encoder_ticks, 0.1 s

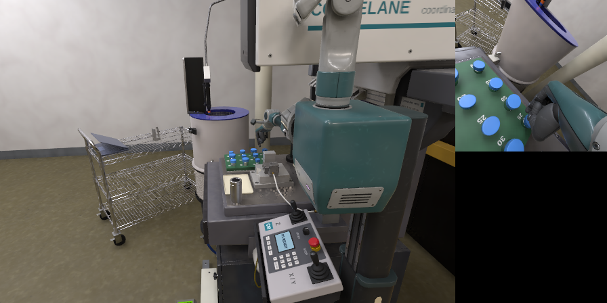R joints -34 58 78 42 48 -56 -7, 68 -882 89, 0 0 -100, 30 -96 0, 0, tips 21 44 80, 17 48 125, 6 43 74, -10 40 66, -22 39 60. Torso joints 789. Base. Camera 293 559 610, -2 -93 -36, -100 3 -3
1661,2712,2941,2521,2591,1407,1972,0,21,44,80,17,48,125,6,43,74,-10,40,66,-22,39,60,789,0,0,2048

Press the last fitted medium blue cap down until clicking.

1641,2706,2979,2490,2608,1417,1920,0,22,45,81,17,49,125,6,43,75,-10,40,66,-22,39,60,789,0,0,2048
